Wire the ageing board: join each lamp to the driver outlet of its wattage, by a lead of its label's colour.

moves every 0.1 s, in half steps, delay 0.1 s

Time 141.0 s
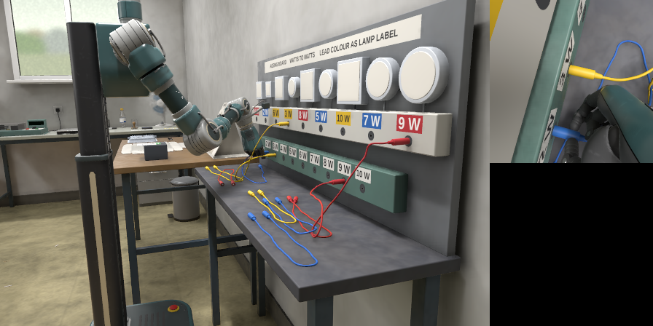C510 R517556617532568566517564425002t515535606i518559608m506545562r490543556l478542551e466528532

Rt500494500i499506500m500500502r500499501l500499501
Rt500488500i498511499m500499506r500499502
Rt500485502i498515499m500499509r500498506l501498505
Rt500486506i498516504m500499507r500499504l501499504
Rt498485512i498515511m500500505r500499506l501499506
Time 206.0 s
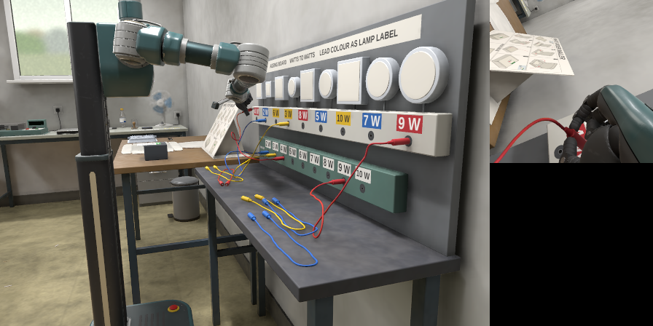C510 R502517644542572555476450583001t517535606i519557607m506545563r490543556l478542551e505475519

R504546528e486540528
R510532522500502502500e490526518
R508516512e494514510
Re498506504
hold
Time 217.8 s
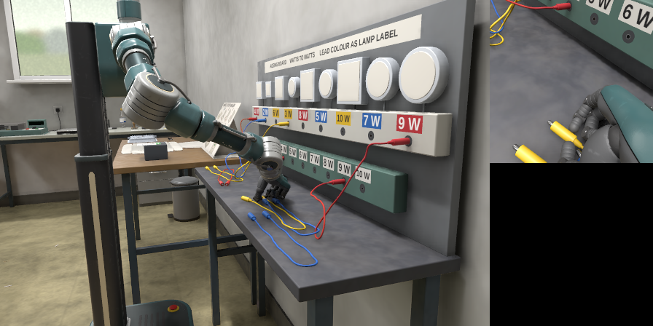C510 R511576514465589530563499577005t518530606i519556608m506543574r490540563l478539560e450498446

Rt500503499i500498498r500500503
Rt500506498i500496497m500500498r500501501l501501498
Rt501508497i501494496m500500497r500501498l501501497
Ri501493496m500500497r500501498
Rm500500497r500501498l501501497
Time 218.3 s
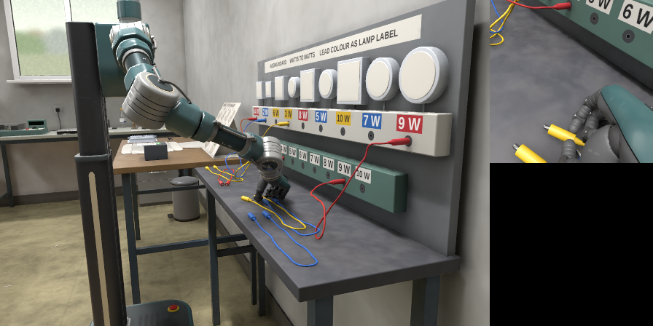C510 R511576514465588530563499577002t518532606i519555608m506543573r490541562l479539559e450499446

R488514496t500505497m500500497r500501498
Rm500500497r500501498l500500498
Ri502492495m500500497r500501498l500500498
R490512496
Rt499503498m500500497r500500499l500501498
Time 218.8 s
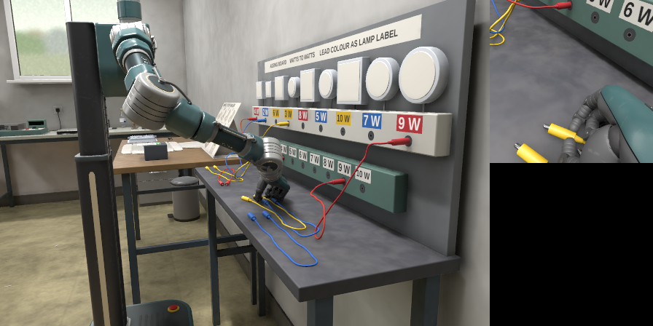C510 R510577514463588530563500577001t519534606i519556608m506543567r490543557l479540554e450499446

hold
hold
Rm500501498l500501498
R498498502500500500500
hold
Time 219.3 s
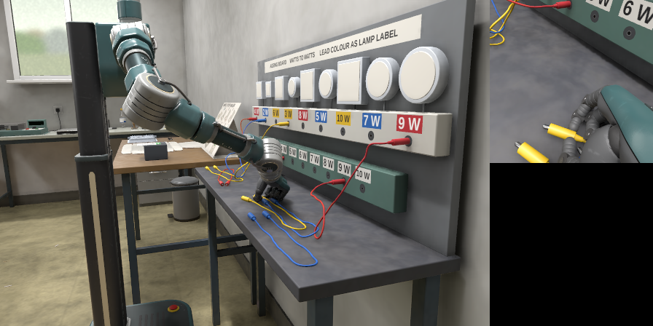C510 R510577514463588531564500577001t519534606i520556608m506544564r490543556l478541552e450499446

hold
hold
R498498502
hold
hold
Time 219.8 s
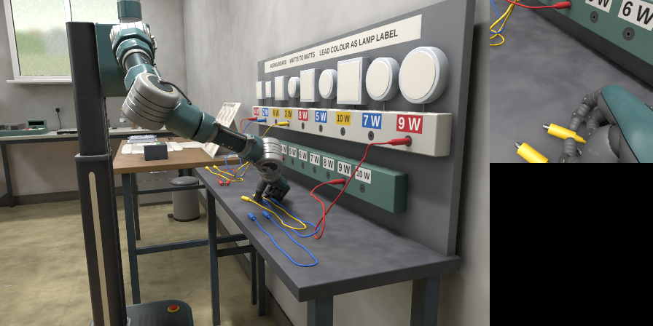C510 R510576514463588531564500577001t518534606i520556608m506544563r490543556l478542551e450499446

hold
Rt500502499i501492496m500501500
R494504500t500501499i500497498
R492510498t500499500i500501500m500499500
R490512498m500499500
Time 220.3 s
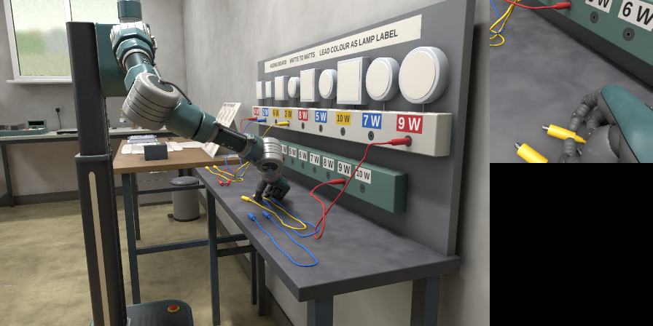C510 R510576514463588531564500577002t518534606i520556608m506545563r490543556l478542551e450499446

Rt500498500i500502500
R492510498t500497500i500502500
Rt500495501i500505500m500500501l500500501
R492510498500500504500t500495501i499507500m500499505r500498505l500499501
Rt499498501m500499507r500496507l501498505
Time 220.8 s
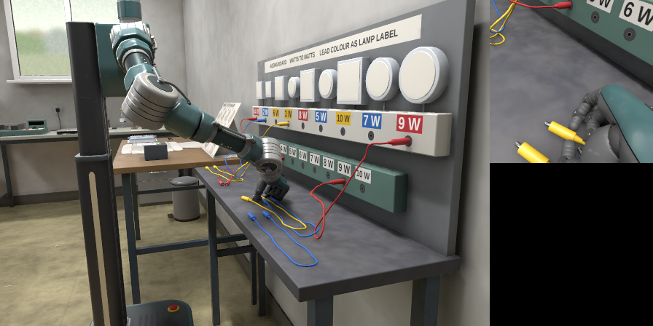C510 R510577514464588531563499577007t518530606i519560608m506544563r490543556l478542551e449499446

Rt500501500i499502500m500499507r500498508l501499503
Ri499500500m500500506r500499508l501499506
Rr500499508
R490510502r499500508l500499504
R490506502m500501501r499500509
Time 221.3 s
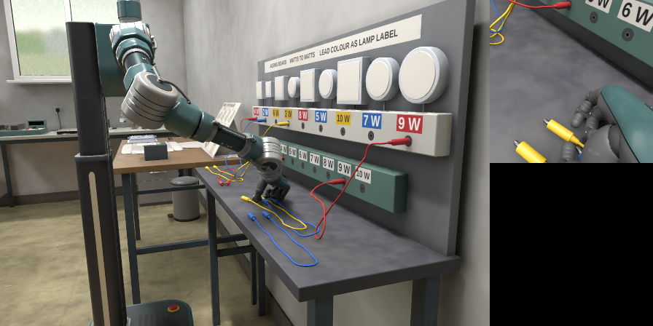C510 R510576513464588530564499577010t518529607i518565608m506543573r490540562l479540557e449498445

R490502502r499501510
R498488498r500501509
R508472490
R518460486r500502503
R520456484r500500495
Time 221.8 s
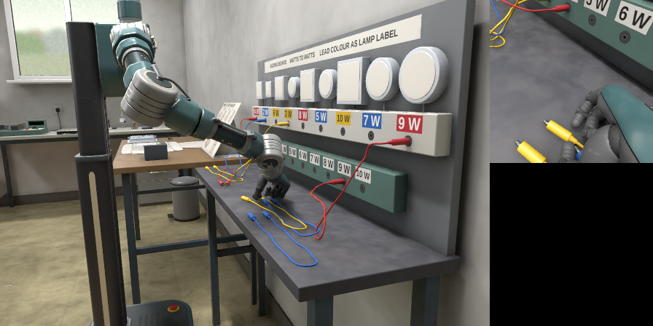C510 R510574512463588530563500577010t518529606i518565608m506544574r490540572l478539559e450496444

R512470490r500499493
hold
Rr500500498
R498498502r500500499
hold
R498494502500504500500
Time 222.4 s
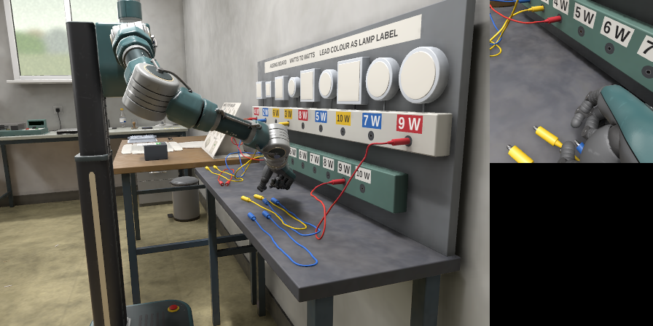C510 R514567509462587531563500577010t518529606i518565608m506544574r490540567l478539559e451494443

R498488504500508500500
R496492504500512500500
R496502504500514500500
R496506504
hold
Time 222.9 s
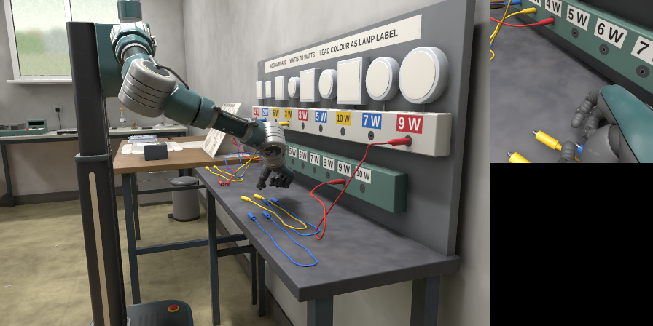C510 R514566510465587534569500572010t518529606i518565608m506544574r490540566l478539559e449492442

hold
hold
R492512508
R486526514500502498500
R480536518
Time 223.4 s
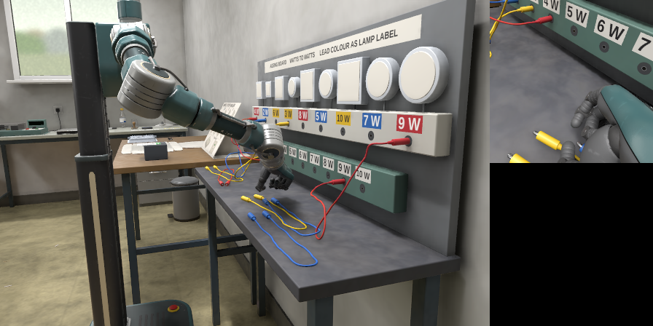C510 R513569511465587534570500571010t518529606i518565608m506544574r490540566l478539559e449492442

R482534518
R486530514
R492524508
R494518506
R492518504498500502500t499503500i500497500
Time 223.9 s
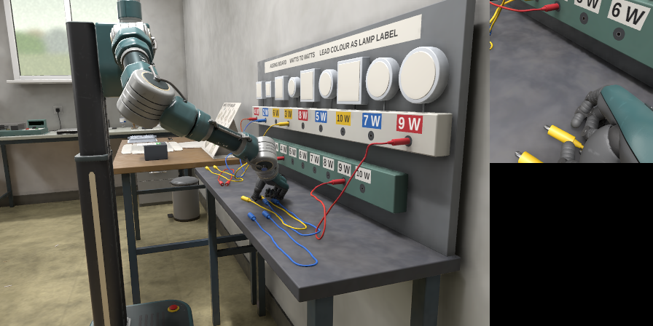C510 R511576514467588535571499571010t518529606i518565608m506544574r490540565l478539559e448497444

R490518502i500495500
R490518498t499500500i501495500
R488516496t500498500i501495500
R486516496i501495500
Ri500495500
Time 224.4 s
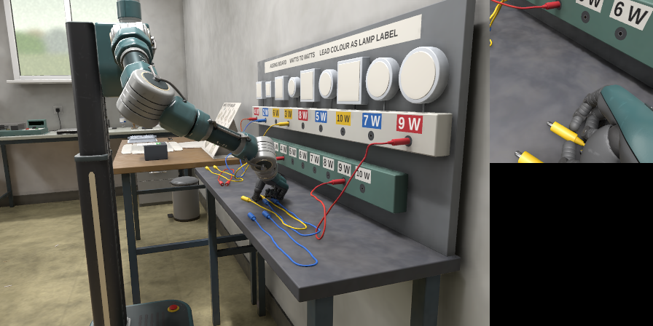C510 R510576514468589533571499571006t517530606i519559608m506544574r490540563l478539559e448497444

Ri500495500
R488516496i500495499
Rt501503499i501498498r500500502l501500500
Rt501506498i501496497m500500497r500501500l501500498
Rt501509497i501494496r500501498
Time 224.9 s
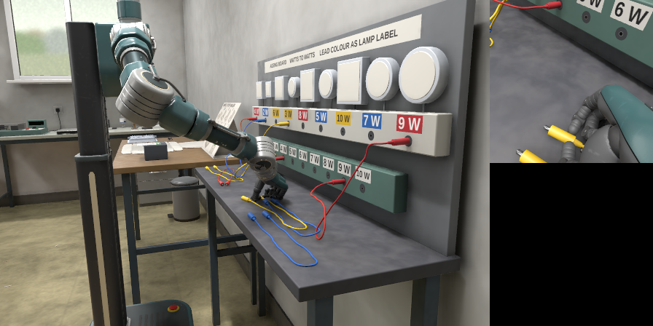C510 R510576514468589533571499571003t518531606i519554608m506544574r490540563l478539559e447497444

Rm500500497r500501498l501500497
Rm500500497r500501498
Rm500500497r500501498l501501498
R500500502500500500500t500505497m500500497r500501498l500501498
hold
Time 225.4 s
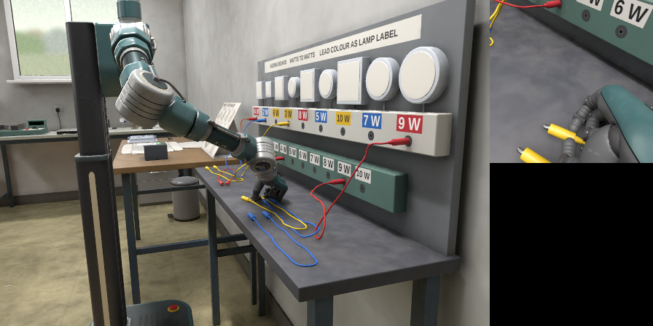C510 R510576514467588533571500571001t518534606i519556608m507544568r490543559l479540555e447497444

Ri502492495m500500497r500501498l500500498
hold
R498498502500500500500m500500497r500500498l500501498
hold
hold
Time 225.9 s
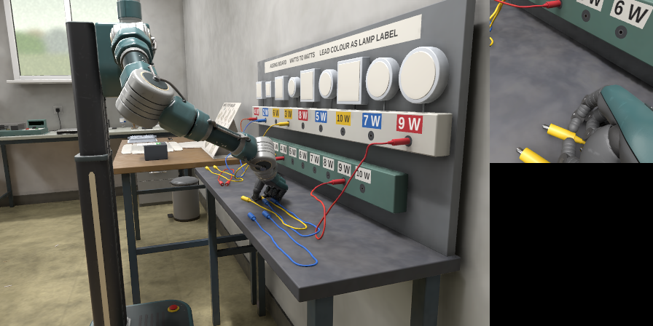C510 R510576514467588533571500571001t518534606i520556608m507544565r490543556l478541552e447497444

Rm500501498l500501499
hold
R496502502t500502498i500495497m500501500
R492510500502502502500t500501500i500499500m500499501l500499501
R490514498502502504500t500499500i500501500
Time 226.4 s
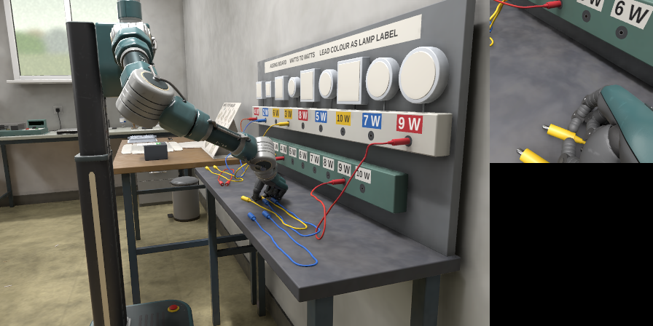C510 R510576514467588534571499571002t518534606i519556608m507545563r490543556l478542551e447497444

Rt500498500i500502500
Rt500497501i500502500
Rt500496501i500503500
Rt499494501i499508500m500500504r500499502l501500502
Rt499496500i499506500m500500506r500497507l501500503
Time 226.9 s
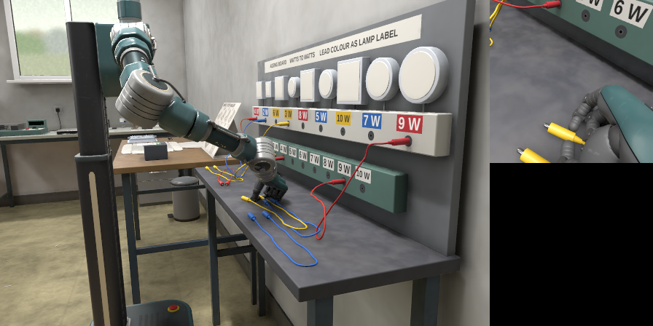C510 R510577514467588534571499570007t518530607i519559608m507544564r490543555l477541552e447497444

Rt499499499m500499507r500496509l501500503
Rt500502499m500500506r500498512l501499505
Ri499500499m500500504l501498503
R490512502m500500503r500500510l501499503
R490510504t500501500r500500509
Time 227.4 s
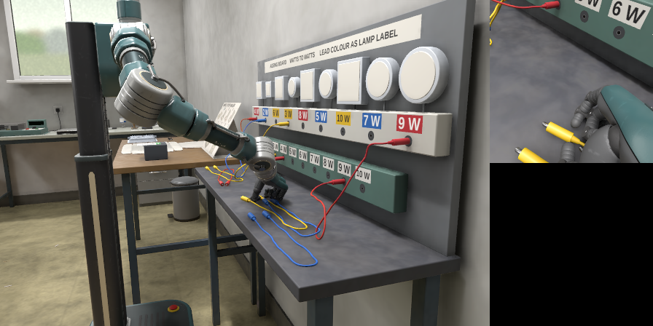C510 R510576513468589534571499570011t518528606i518564608m507543573r490539563l479539558e447497444

R490508504r500501509l500500501
R494498500r499502508
R502480492
R512466486r499501505
R518456484r500499499
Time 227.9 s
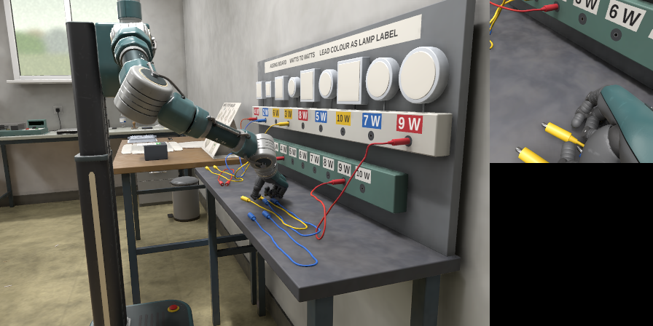C510 R511573512466588534571500570010t518529606i518565608m507543574r490541573l479539559e447495443

R514462486r501500494
R506480494r501500493
hold
Rr500500498
hold
R498498502500498500500
R500496504
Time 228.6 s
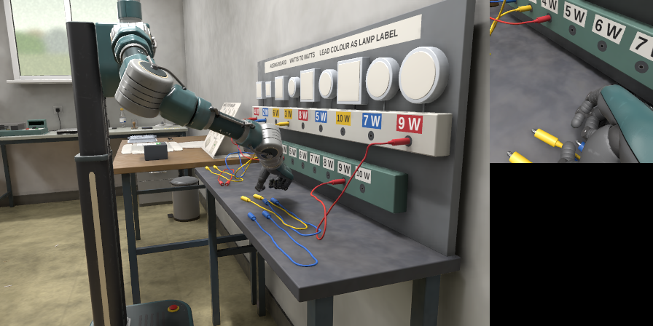C510 R513567510466587534571500570009t518529606i518565608m507543574r490540567l478539559e448492441

R502496506500498500500
hold
hold
hold
R488518512
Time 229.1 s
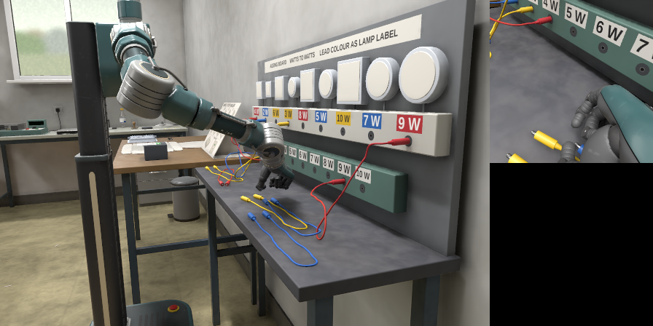C510 R514567510465587534570500571009t518529606i518565608m507543574r490540566l478539559e448492442

R480536520
R478542520
R484536514
R488532512
R492524508t500503500i500498500
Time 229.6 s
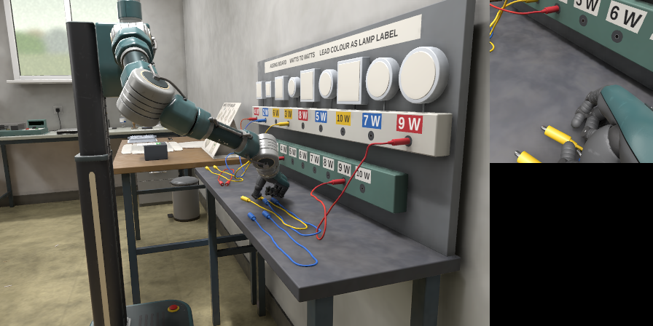C510 R510575514465587534570500571010t518529606i518565608m507543574r490540566l478539559e447497444

R492518502t500505500i501495500
R490516498t500501500
R488516496t500498500i501495500
R488516496i500495500
Ri500495500
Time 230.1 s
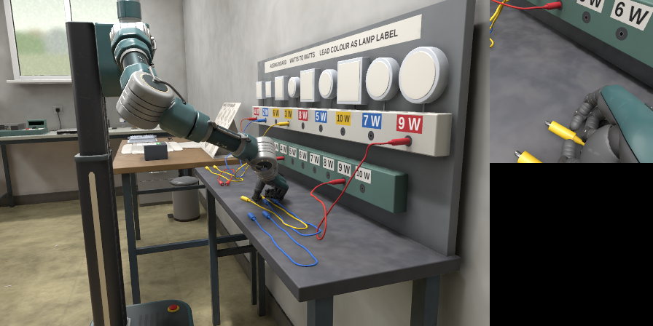C510 R510576514467588534570499571005t518531606i519560608m507543574r490540563l478539559e447498445

R488516498i500495500
Ri501495500
R488516496t500502499i500499499
Rt500505498i500497497m500501498r500500501l501500499
R488516498t501508497i501495496m500500497r500500498l501500497
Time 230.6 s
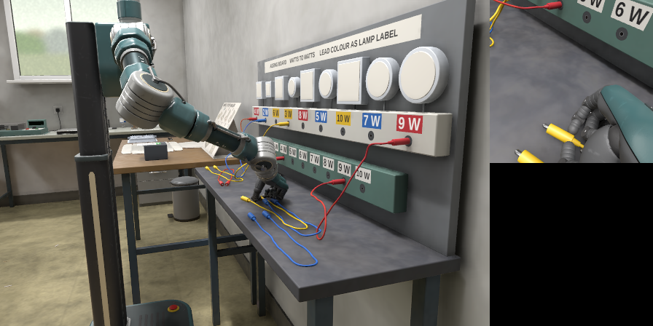C510 R510576514467589533570499572004t518530606i519554608m507543574r490541563l478539559e447498444

Rm500500497r500501498
R490514498m500500497r500501498l501500497
Rm500500497r500501498l501501498
R498500502500500500500m500500497r499501498l500501498
R500498502t499504498m500500497r499501498l500500498
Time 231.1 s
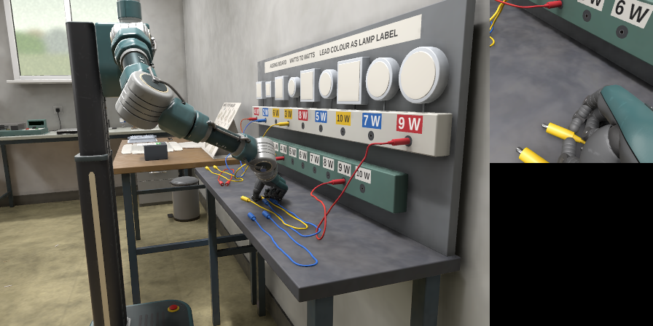C510 R510577514467588534570499571001t519534606i519556608m507544570r490542559l479539555e447498444

hold
Ri501492495m500500497r500500498l500501498
R498498502500500500500
Rt500504497i502492495m500500497l500501498
hold
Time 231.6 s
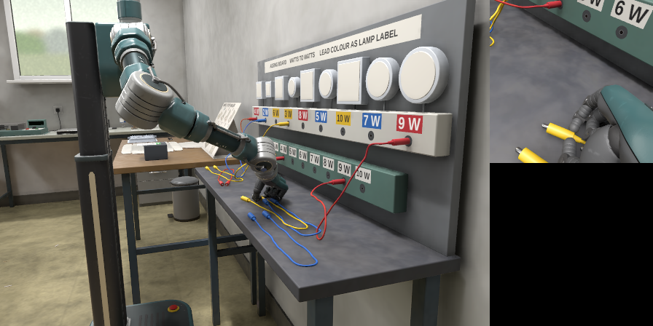C510 R510576514467588533570499571001t518534606i519556608m507544566r490543557l478540553e447498444

hold
Rm500501499l500501499
R496502502t500502499i500496498
R492510500500502502500t500500499i499500500m500500501l500500501
R490512500502502504500t500499500i500501500m500499501l500499501
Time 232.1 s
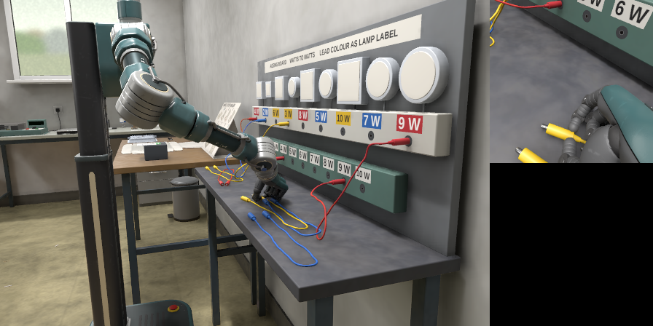C510 R510576514467588533570499572001t518534606i519556608m507544563r490543556l478542551e447498444

R490512498t500498500i500502500
Rt500497501i500502500
Rt500496501i500503500
Rt500494501i499507500m500500504r500499502l501500502
Rt500497500i499506500m500500506r500498508l501500503
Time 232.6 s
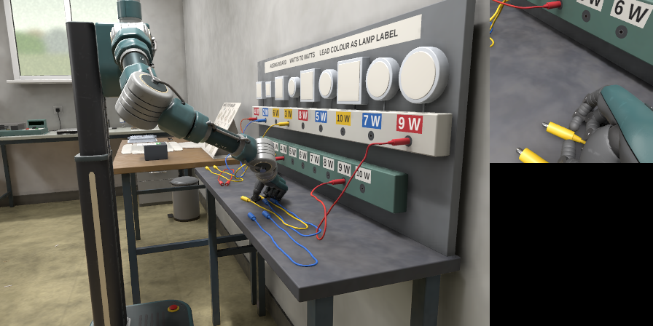C510 R510577514467588534570499571006t518531606i519559608m507543564r490543555l477541552e447498444

R490510500500500504500t499500500m500500506l501499503
Rm499500506r500498512l501498504
Rr500499510l501498503
R490512502t500501500m500500503r500500511l501499503
R490510502r500500509
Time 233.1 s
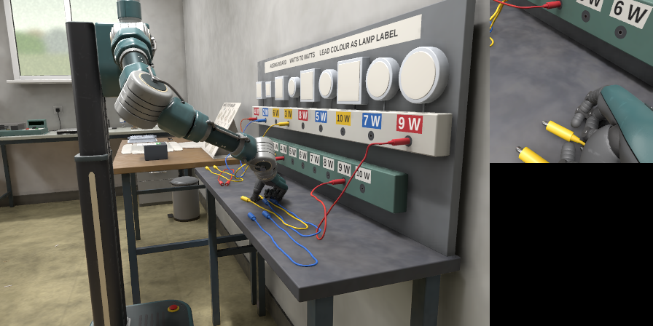C510 R510576514467588534571499571011t517529607i518565608m506543573r490540563l478539557e447498444

R490506502r500501509
R496494498l500501501
R504478490
R514464484r499501503
R518456482r500500497
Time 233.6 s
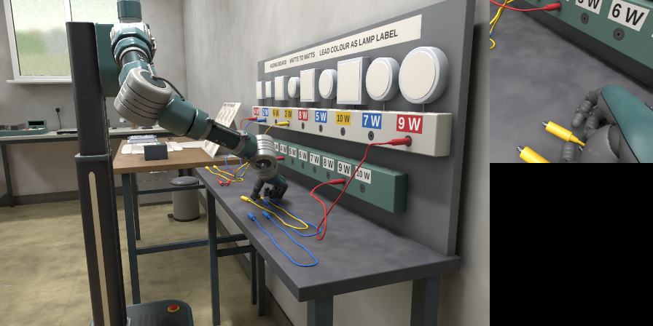C510 R510574512466588534570500571010t517529607i518565608m507543574r490540572l479539559e447496443

R512464488r500500494
hold
Rr500500498
Rr500500498
Rr500500499
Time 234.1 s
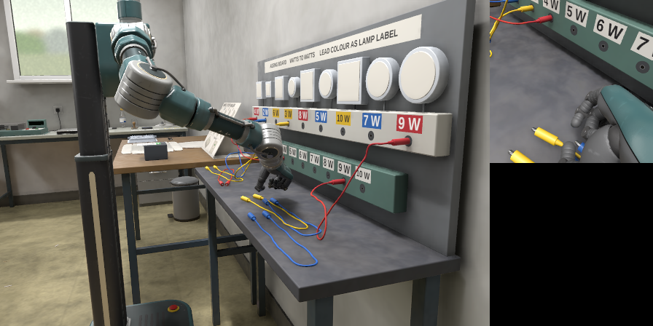C510 R513567510465587534570500571010t517529607i518565608m507543574r490540567l479539559e447493442

R498494504496500496500
R494486508490500490500
R490486512484498484500
R488496516484498482500
R492502514488498486500
